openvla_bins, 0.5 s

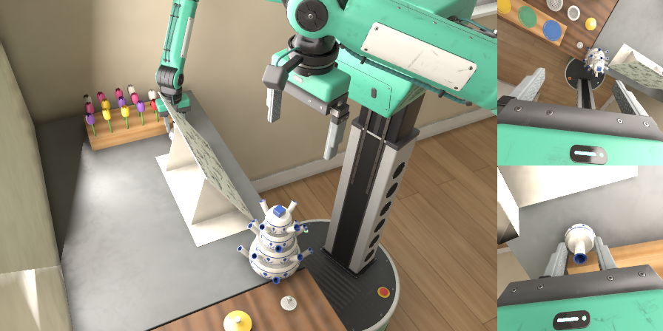R -262 -138 1608, -2 73 68, -93 24 -28, 44. L 83 -53 702, -3 73 69, -68 -52 52, 110. Base. Camera 1862, 2 -73 -69

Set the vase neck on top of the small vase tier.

128 128 128 128 128 128 1 128 128 128 128 128 128 255 128 128 128
